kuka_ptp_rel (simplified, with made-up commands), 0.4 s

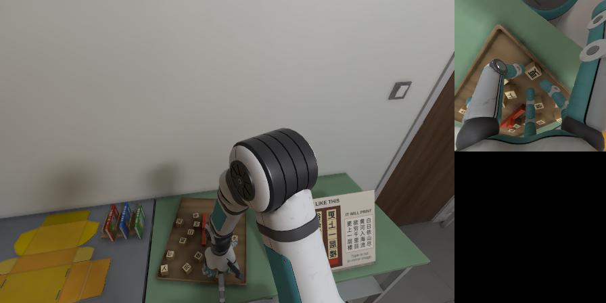R joints -18 26 134 0 20 -47, 410 116 60, 0 0 -100, 42 91 0, 40, tips 0 -28 146, 112 -36 129, 16 22 146, -16 23 146, -111 -36 130. Torso joints 693. Base. Camera 28 170 876, 80 -16 -58, -20 -98 0

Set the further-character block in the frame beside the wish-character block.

PTP_REL {A1 -0.99, A2 2.94, A3 -0.67, A4 -0.05, A5 -2.26, A6 1.05}
